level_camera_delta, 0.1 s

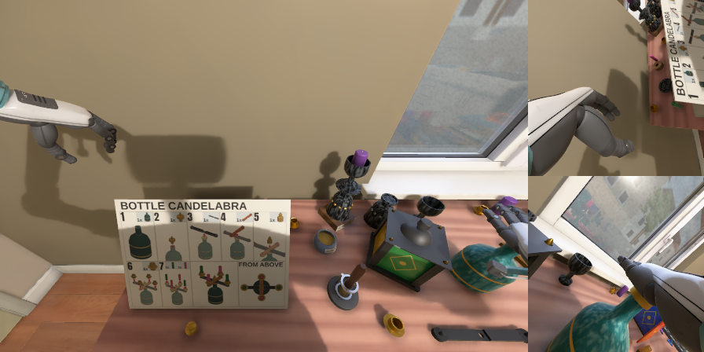R 570 409 232, 27 88 38, 51 -47 72, 29, tips 55 104 74, 27 144 97, 4 153 102. L -375 201 327, -23 95 23, -71 0 -70, 50, tips 15 -14 125, 21 -79 125, 4 -80 125. Base. Head 0 39. Camera 515, 0 63 77, 100 0 0

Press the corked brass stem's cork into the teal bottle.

R500522498500500500501t500500500i500500500m500500500 L501500501500500500499t500500500i500500500m500500500 B500500500
